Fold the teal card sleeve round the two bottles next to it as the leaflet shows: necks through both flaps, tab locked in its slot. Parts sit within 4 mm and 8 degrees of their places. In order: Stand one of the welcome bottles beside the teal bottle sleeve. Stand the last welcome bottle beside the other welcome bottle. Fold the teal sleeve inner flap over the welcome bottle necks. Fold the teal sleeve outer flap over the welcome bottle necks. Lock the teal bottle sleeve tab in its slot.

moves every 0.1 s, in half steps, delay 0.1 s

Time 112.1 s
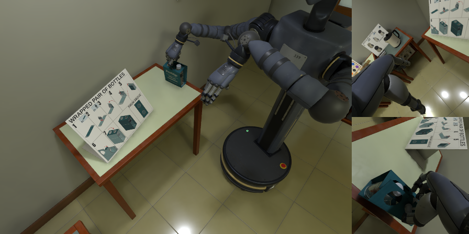C551 R486711529483596521440506420018t516523607i517570608m507544575r490541566l479540559e577688566 L532654402500600500586500551096t515512623i521394624m504394625r487393622l472396602e600619350

R502496502484500513500
R502496502487500510500t501503499i501497499m500500498r500500499l500500499
R502498502489500508500t501503500i500498500m499500500r500499500l500499500
R500498502491500507500t500502499i500498499m500500499
R502500502495500505500t500503499i500497499m500500498r500500498l500500498
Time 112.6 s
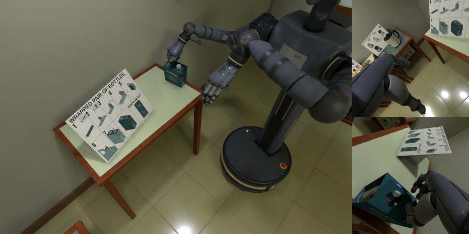C551 R486710529472596507441488420014t517526606i517567607m506544574r490540566l479539559e583694563 L532654402500600500586500551096t515512623i521394624m504394625r487393622l472396602e600619350

R503500504496500503500t500503499i500496499m500500497r500500497
Rt501503499i501496499m500500497r500500497l501500497
R502500502t501504499i501496499m500500497r500500497l500501498
Rt500499501i499502501m500500502r500500502l500500502
Ri499503502m500500504r500501503l500499502
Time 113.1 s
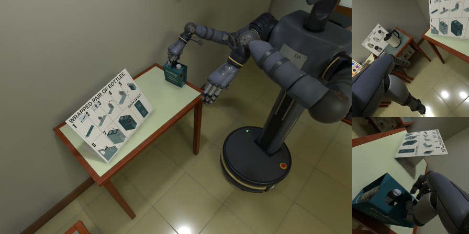C551 R486710530471596505441486421007t518531605i518562606m506544570r490540562l479540556e584695563 L532654402500600500586500551096t515512623i521394624m504394625r487393622l472396602e600619350

Rm500499503l500499503
R500500498t500495501i500504500m500500502r500500502
R495500493504500497500
R492500489509500493500t500495501i500504500
R492502489515500490500t499496500i499504500
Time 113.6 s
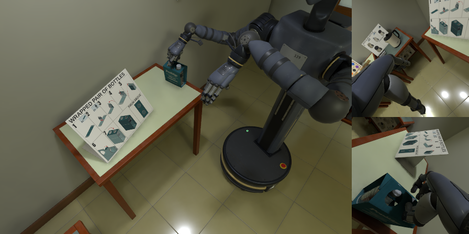C551 R485710528474596508441490420017t517524606i518569608m506543574r490540566l478539559e581693563 L532654402500600500586500551096t515512623i521394624m504394625r487393622l472396602e600619350

R492504489517500489500t499496500i499504500
R492504487517500489500t499496500i499504500
R492504487516500487500t500496500i500504500
R492504489518500487500t500498500i500503500
R492506489520500485500t499497500i500503500
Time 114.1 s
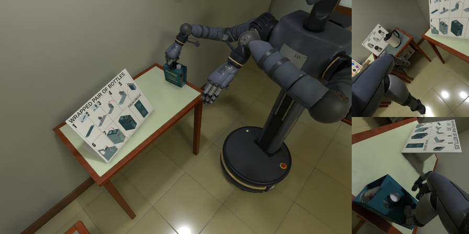C551 R484711526484596522441508420025t516518606i517574608m506543574r490540566l478539559e571685566 L532654402500600500586500551096t515512623i521394624m504394625r487393622l472396602e600619350

R493508491522500484500t500499500
R495508491522500484500t500498500
R495506491522500484500
R495506495520500485500
R497508496518500485500
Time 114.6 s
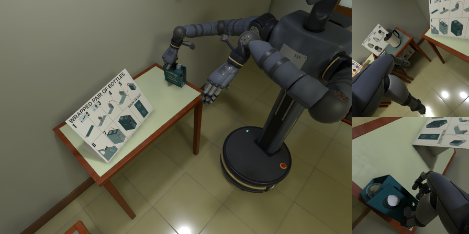C551 R483713525498591542444534424029t516516607i516577608m506543574r490540566l478539559e558672566 L532654402500600500586500551096t515512623i521394624m504394625r487393622l472396602e600619350

R499508496518500487500
R497506496516500487500
R497506496517500489500
R498508498515500490500
R500508498513500490500t500501500
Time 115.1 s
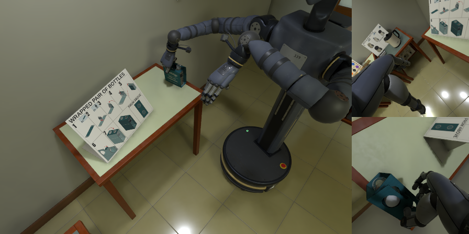C551 R482715524509582556449552432029t516516607i516577608m506543574r490540566l478539559e550670561 L532654402500600500586500551096t515512623i521394624m504394625r487393622l472396602e600619350

R500504498507500495500
hold
hold
R500500498
Rt500501499
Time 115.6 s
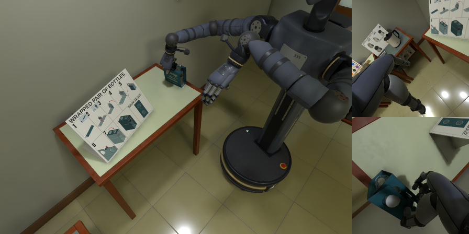C551 R482716524512579560451557434028t516517607i516577608m506543574r490540566l478539559e549672559 L532654402500600500586500551096t515512623i521394624m504394625r487393622l472396602e600619350

R497502496498500500500t500502499
Ri500499500
R500502498498500502500
R500504498498500502500
R500504500498500502500t500503500i500497499m500500499r500500499
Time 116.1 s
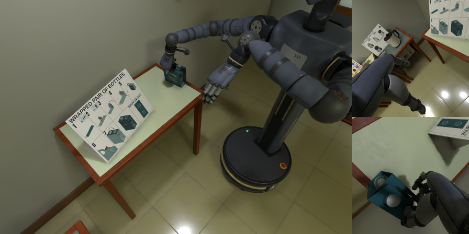C551 R482716524511580559450556434027t516518606i516576608m506543574r490540566l478539559e549672559 L532654402500600500586500551096t515512623i521394624m504394625r487393622l472396602e600619350

R500506500t500504500i500496499m500500497r500500497l501501498
R500506498498500500500t502501500i500499500m500500501r499500500l500500501
Rt502501500i500501501m500500501r500500501l500500501
Rt502501500m500500502
Ri500501500
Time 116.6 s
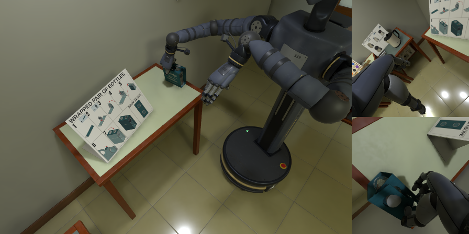C551 R482716524511581558450554433026t516518607i517574608m506543574r490540566l478539559e549672560 L532654402500600500586500551096t515512623i521394624m504394625r487393622l472396602e600619350

R500506500t501502500
R500504500502500498500
R500500502504500497500
R500500502506500497500
R502498500506500497500
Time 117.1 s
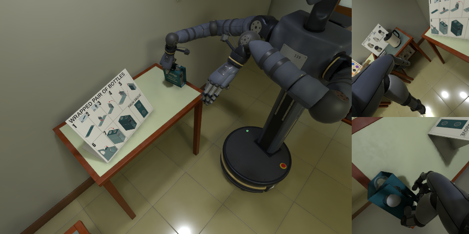C551 R482716524512579560451557434025t517519607i517575607m506543574r490540566l478539559e548672559 L532654402500600500586500551096t515512623i521394624m504394625r487393622l472396602e600619350

R502498500505500495500
R500500500507500495500i500499500
R500500500507500495500i500499500
R500502500507500495500
R500500500507500495500
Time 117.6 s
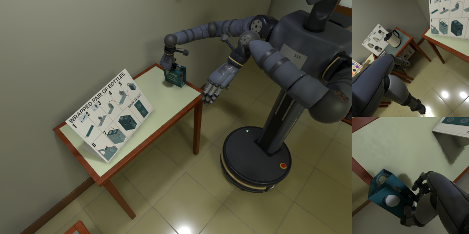C551 R482715524515575564453563437024t517519607i517574607m506543574r490540566l478539559e546673556 L532654402500600500586500551096t515512623i521394624m504394625r487393622l472396602e600619350

R502500500505500495500
R502500500504500497500t500501499
hold
R500500500
Rt501501500
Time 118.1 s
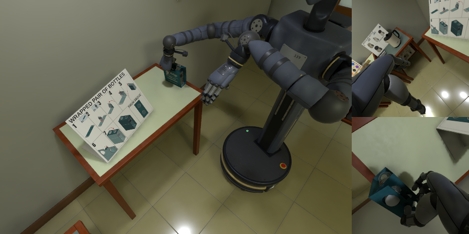C551 R483715524517572567455566440024t517519606i517574607m506543574r490540566l478539559e545673555 L532654402500600500586500551096t515512623i521394624m504394625r487393622l472396602e600619350

Ri500501500
R500502500t500501500
R500504500498500502500t499500500
R500504502494500503500
R502504502493500505500t499498500i500501500
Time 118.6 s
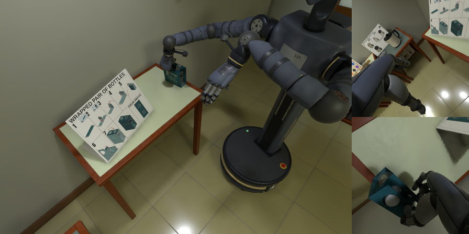C551 R483716524517573566455565439024t517520606i517575607m506543574r490540566l478539559e545673555 L532654402500600500586500551096t515512623i521394624m504394625r487393622l472396602e600619350

R503504504491500507500
R503506506489500508500t499498500i500502500
R503504506487500508500
R503502504487500508500t500499500e520480527
R503502504491500507500
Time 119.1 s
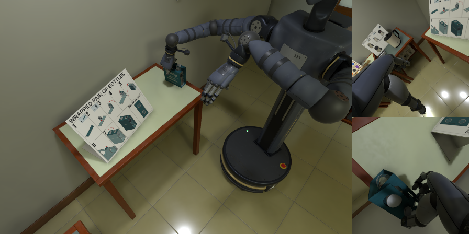C551 R483717525511581558450555433028t515517607i516577607m506543574r490540566l478539559e550670562 L532654402500600500586500551096t515512623i521394624m504394625r487393622l472396602e600619350

R502502502495500505500
R500500500496500503500
hold
hold
R500498500502500500500t501500500
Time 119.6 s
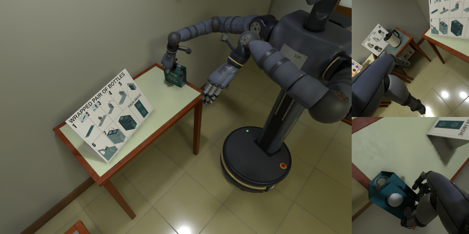C551 R483717525509583555449551431028t516516607i516577607m506543574r490540566l478539559e552668564 L532654402500600500586500551096t515512623i521394624m504394625r487393622l472396602e600619350

R500498500504500497500
hold
R500500498504500497500t500501500i500499500
R500500498504500497500t500503499i500497499m500500499r500500499l501500499
R498500498504500497500t500505499i500496499m500500497r500500497l501500497
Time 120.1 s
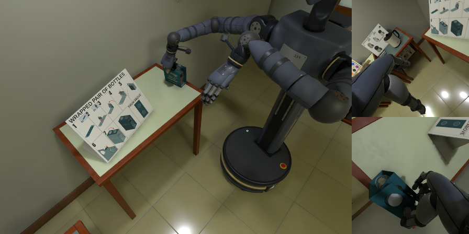C551 R483716525511581558450555433027t516517607i516576607m506543574r490540566l479539559e550669562 L532654402500600500586500551096t515512623i521394624m504394625r487393622l472396602e600619350

Rt500505499i500496499
Rt500501500i500500501m500500501r500500501l500500501
R500502500t500503500i500498500m500500501r500500501l500500501
Rt500504499i500497499m500500498r500501498l500501499
R500502500498500502500i500496499r500500497
